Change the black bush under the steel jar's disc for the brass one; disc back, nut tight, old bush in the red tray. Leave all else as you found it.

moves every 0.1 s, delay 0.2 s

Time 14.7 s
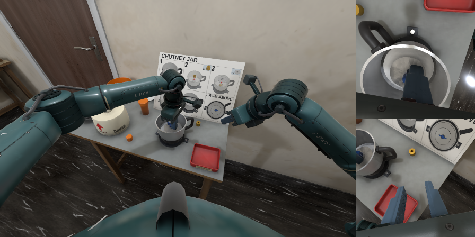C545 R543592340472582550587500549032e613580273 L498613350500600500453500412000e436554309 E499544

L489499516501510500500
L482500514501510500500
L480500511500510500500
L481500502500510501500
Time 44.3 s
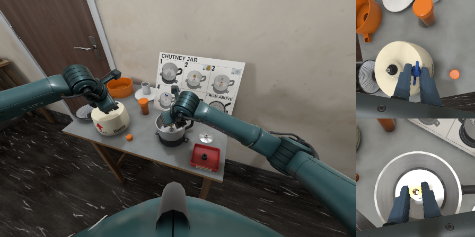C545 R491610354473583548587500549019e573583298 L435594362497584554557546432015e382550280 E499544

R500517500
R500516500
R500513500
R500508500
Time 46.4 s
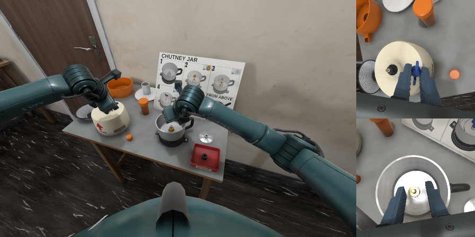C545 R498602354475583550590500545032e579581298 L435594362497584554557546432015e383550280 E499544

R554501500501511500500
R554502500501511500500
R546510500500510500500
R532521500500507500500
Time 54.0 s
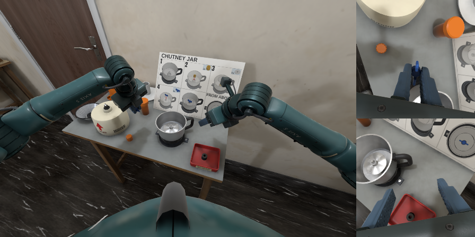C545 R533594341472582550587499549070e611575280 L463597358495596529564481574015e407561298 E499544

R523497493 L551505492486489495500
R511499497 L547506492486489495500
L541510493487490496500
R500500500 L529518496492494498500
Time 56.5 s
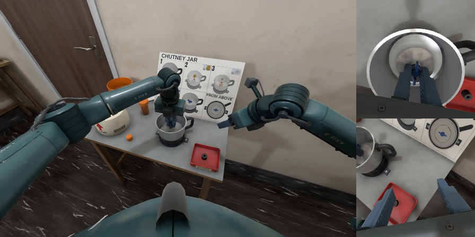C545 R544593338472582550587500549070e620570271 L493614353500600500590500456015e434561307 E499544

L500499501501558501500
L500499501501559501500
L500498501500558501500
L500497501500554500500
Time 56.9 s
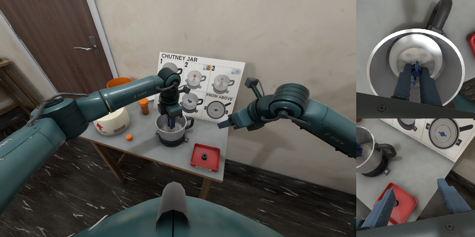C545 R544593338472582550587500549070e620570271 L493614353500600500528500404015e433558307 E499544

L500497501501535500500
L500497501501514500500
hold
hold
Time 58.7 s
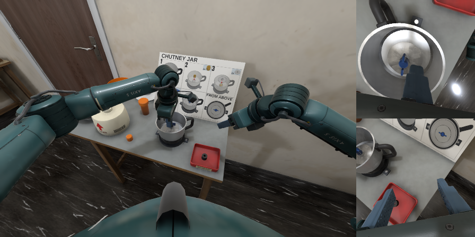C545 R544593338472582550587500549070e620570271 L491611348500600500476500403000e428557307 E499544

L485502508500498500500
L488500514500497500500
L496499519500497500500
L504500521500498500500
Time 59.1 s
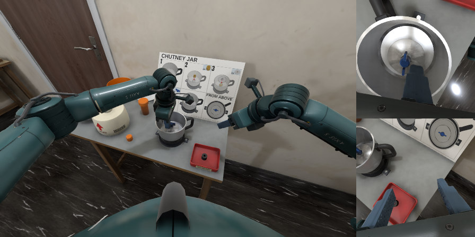C545 R544593338472582550587500549070e620570271 L488613350500600500478500402000e427557306 E499544

L507499522501497500500
L514499514501497500500
L520500504501497500500
L523500497500498500500
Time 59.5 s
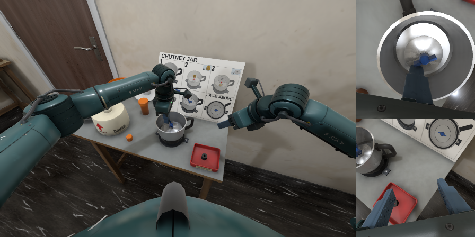C545 R544593338472582550587500549070e620570271 L489612358500600500482500402000e435556308 E499544

L522500493500498500500
L515500486500497500500
L505501480500497500500
L498501478500498499500
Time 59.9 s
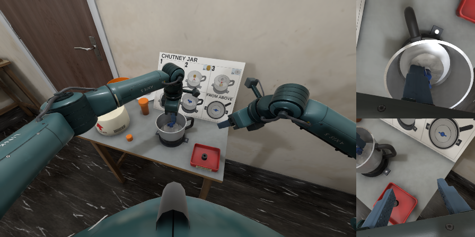C545 R544593338472582550587500549070e620570271 L498612356499600500486500401000e440556308 E499544

L495501478500498499500
L487500486500497500500
L481500494499497500500
L477501501499497500500
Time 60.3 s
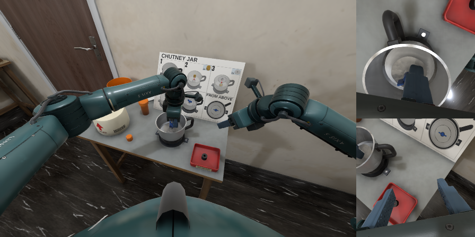C545 R544593338472582550587500549070e620570271 L497612348500600501489501401000e432557307 E499544

L478501505499497500500
L484500513500497500500
L493500519500497500500
L500500522500497501500
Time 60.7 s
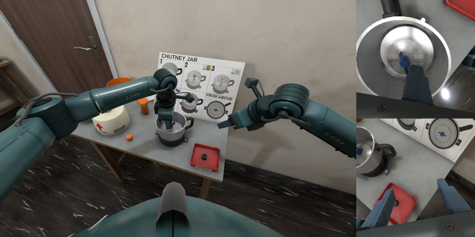C545 R544593338472582550587500549070e620570271 L488613349500600500493500400000e427557306 E499544

L503500522
L512499516501498500500
L519499508501497500500
L523500501501497500500
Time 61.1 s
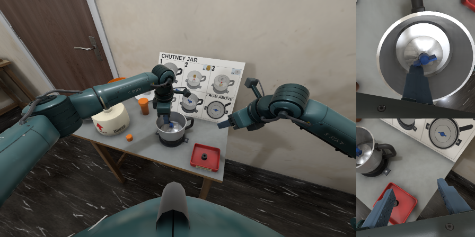C545 R544593338472582550587500549070e620570271 L488613357500600499497499400000e434556308 E499544

L522500496501497500500
L516500488500498500500
L508500482500498500500
L502500478500497499500
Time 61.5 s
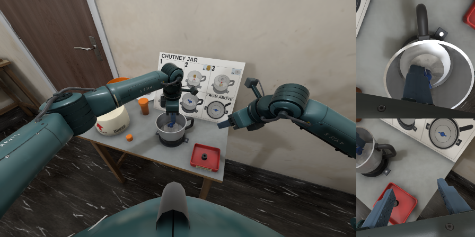C545 R544593338472582550587500549070e620570271 L497613357499600500501500400000e440556308 E499544

L499501477
L490501483499497500500
L482500491499497500500
L478500498500497500500
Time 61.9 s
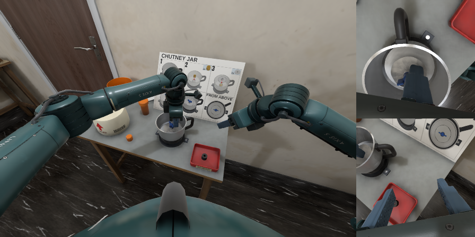C545 R544593338472582550587500549070e620570271 L497613349500600500504500400000e433557307 E499544

L477500502500497500500
L482500510500497501500
L490500518500498500500
L497500522500498500500
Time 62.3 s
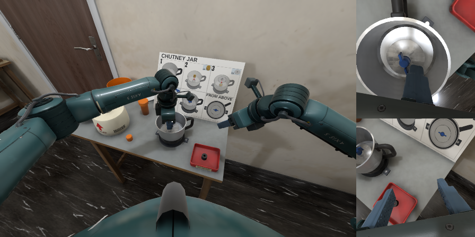C545 R544593338472582550587500549070e620570271 L488613349500600500509500400000e427558306 E499544

L499500522500497500500
L501500515
hold
hold
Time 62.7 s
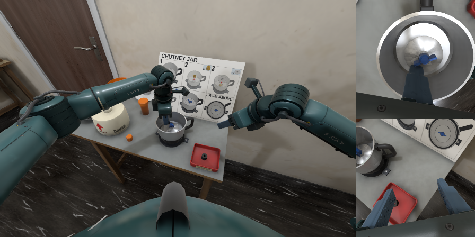C545 R544593338472582550587500549070e620570271 L487613357500600500512500401000e431556307 E499544

hold
L508500503500499500500
L517500505500498500500
L523500503500497500500
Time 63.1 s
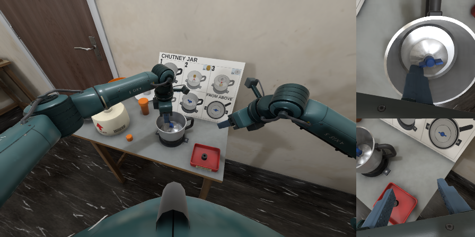C545 R544593338472582550587500549070e620570271 L488613357500600500512500401000e433556308 E499544

L524500499500497500500
L519500491500498500500
L511500484500497500500
L505500479
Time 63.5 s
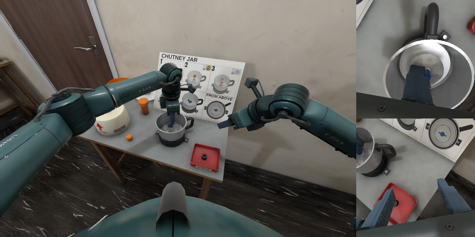C545 R544593338472582550587500549070e620570271 L497613357499600500516500401000e440556308 E499544

L502500477500497499500e486509497
L493501482500497500500
L483501489500497500500
L478501494499497500500
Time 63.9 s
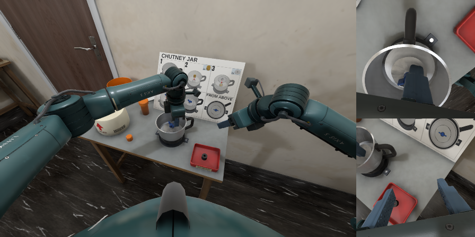C545 R544593338472582550587500549070e620570271 L498613350500600501520501402000e435559307 E499544

L477500498499497500500
L481500508
L488500516500498500500
L493500521500497500500
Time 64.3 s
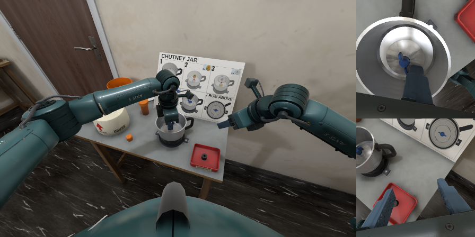C545 R544593338472582550587500549070e620570271 L490613348500600500524500403000e427559306 E499544

L496500523500496501500
L506500519
L516500512501498500500
L524500506501497500500
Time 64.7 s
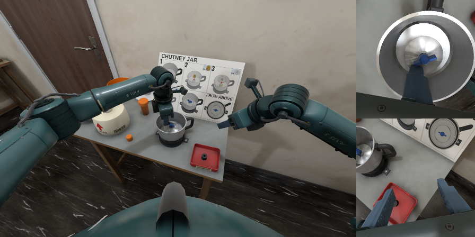C545 R544593338472582550587500549070e620570271 L487613356500600499528499404000e432558307 E499544

L525498502
L518493501
L505488499500499500530
L493490490
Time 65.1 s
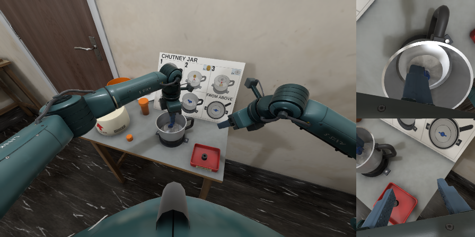C545 R544593338472582550587500549070e620570271 L496612358499600500530500405000e441556308 E499544

L487496482
L489500485
hold
hold
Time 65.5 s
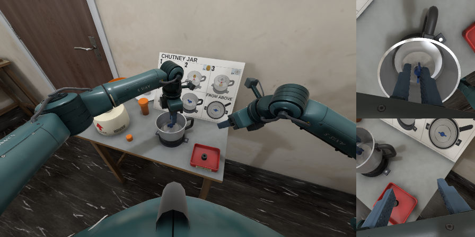C545 R544593338472582550587500549070e620570271 L493610354499600500531500405026e434556308 E499544

L500501500
hold
hold
L500507500500500499500
L500514500
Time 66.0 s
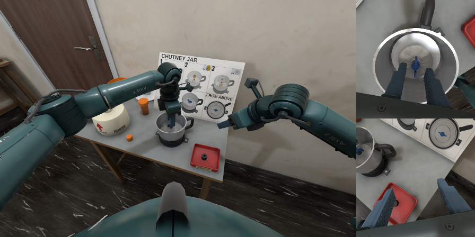C545 R544593338472582550587500549070e620570271 L493610353499600500531500405030e433556308 E499544

L499515500
L500510500
hold
L500501500
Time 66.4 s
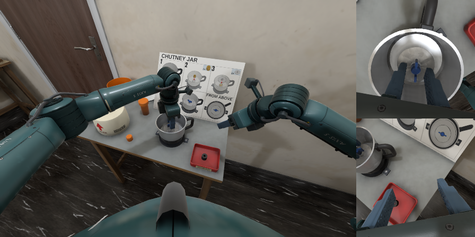C545 R544593338472582550587500549070e620570271 L493615353500600500531500405030e433559307 E499544

L500500500
L500500500500500500470
hold
hold
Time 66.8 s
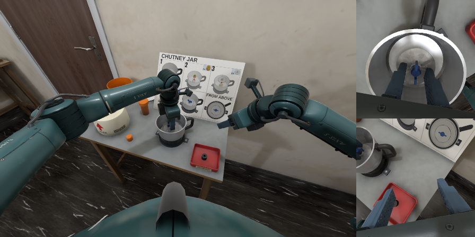C545 R544593338472582550587500549070e620570271 L493615353500600500531500405027e433559307 E499544

hold
hold
hold
L500500500501510500500
L500500500501528500500
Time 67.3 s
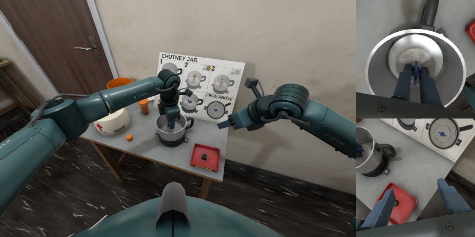C545 R544593338472582550587500549070e620570271 L493615353500600500531500405015e433559307 E499544

L500500500500542500500
L500500500500546501500
L500500500500547501500
L500500500500547501500
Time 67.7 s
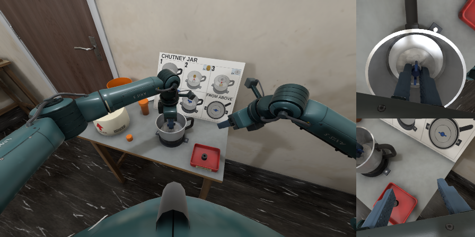C545 R544593338472582550587500549070e620570271 L493615353501600500481500402015e433558307 E499544

L500500500500547500500
L500500500500547500500
L500500500500547500500
L500500500500547501500
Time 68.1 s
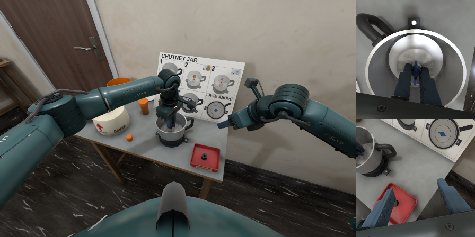C545 R544593338472582550587500549070e620570271 L493615353500600500424500435015e433556308 E499544

L500500500500543501500
L500500500500535500500
L500500500500528500500
L500500500500526500500
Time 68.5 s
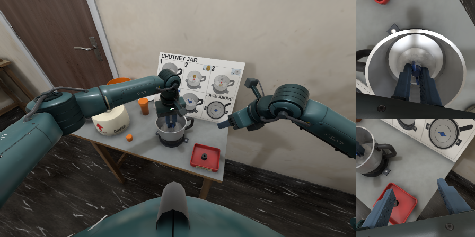C545 R544593338472582550587500549070e620570271 L493615353500600499402500482015e433554308 E499544

L500500500500521500500
L499500500500512500500
hold
hold
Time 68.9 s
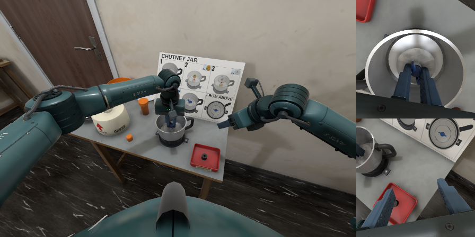C545 R544593338472582550587500549070e620570271 L493615353500600500401500512015e433554308 E499544

L500500500500503500519
hold
hold
hold
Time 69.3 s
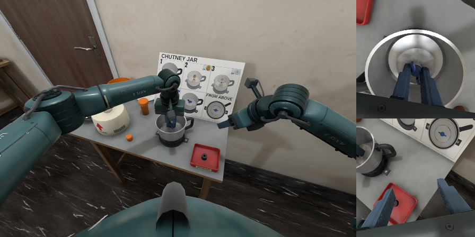C545 R544593338472582550587500549070e620570271 L493615353500600500401500514025e433554308 E499544

L500498500
L500490500
L499480499
L498471499
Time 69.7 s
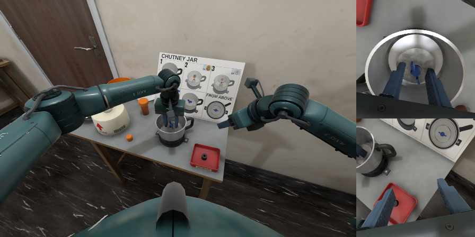C545 R544593338472582550587500549070e620570271 L493615353500600500401500515034e433553308 E499544

L495466498501499500500
L485471494505496499500e474491496
L474480490510492497536
L465489487513490496500
